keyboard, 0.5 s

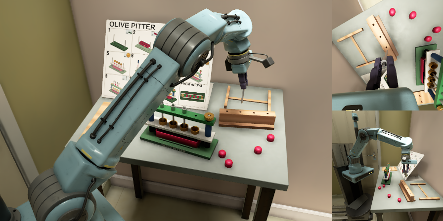R 233 564 845, 24 97 -11, -42 0 -91, 13. Base. Camera 736, -2 62 79, 100 3 0

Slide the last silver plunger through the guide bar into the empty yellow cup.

> a98 r52 s35 x3
